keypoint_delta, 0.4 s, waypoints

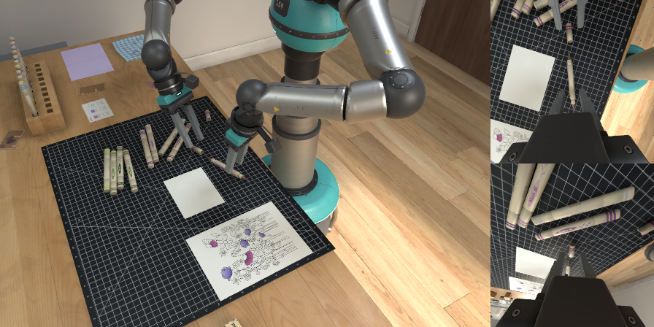R -139 693 816, 32 91 -27, 62 1 78, 28. L -34 694 724, -20 97 17, 62 -1 79, 28. Camera 733, -1 69 72, 100 1 0

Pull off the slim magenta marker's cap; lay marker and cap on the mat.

R491442525486500479519500522 L515443478516499522483500479
